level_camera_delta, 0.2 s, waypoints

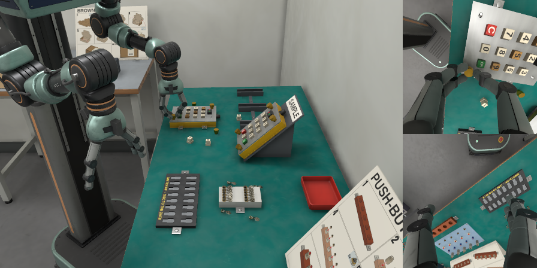R -219 477 628, 0 100 0, 61 0 80, 126, tips 0 -75 146, 12 74 147, -12 74 147. L -131 625 1135, 0 100 0, 100 0 10, 9, tips 0 14 145, 12 -12 146, -12 -12 147. Base. Camera 679, -2 54 84, 100 4 0

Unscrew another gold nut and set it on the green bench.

R500500500500500500500 L500500501499442500491t500491496i500505498m500506497 B500500500
